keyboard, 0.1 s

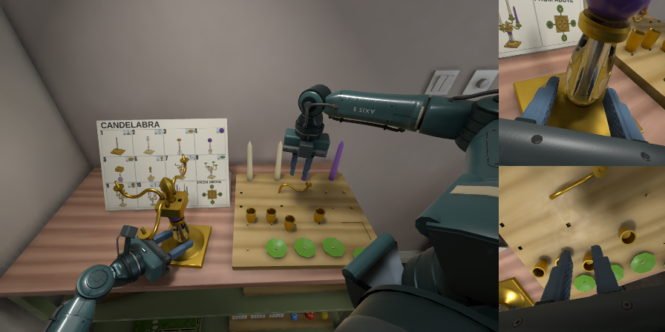R 142 394 492, -4 100 0, 98 4 -21, 24. L -188 523 361, 58 33 75, 79 0 -61, 54. Base. Head -35 37. Camera 567, 0 61 80, 100 0 0

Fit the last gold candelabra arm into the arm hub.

R> d13 f10 w15 L> x1
